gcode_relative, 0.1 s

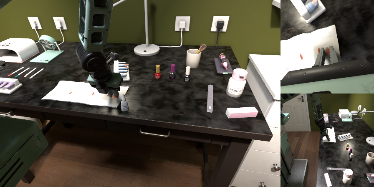R 702 -131 18, 40 -3 -92, -7 -100 0, 17. Camera 184 -383 428, 78 21 -59, 22 -97 -6

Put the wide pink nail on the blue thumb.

G91 G1 X0.0 Y0.0 Z0.0 A0.0 B0.0 C0.0 S13.7
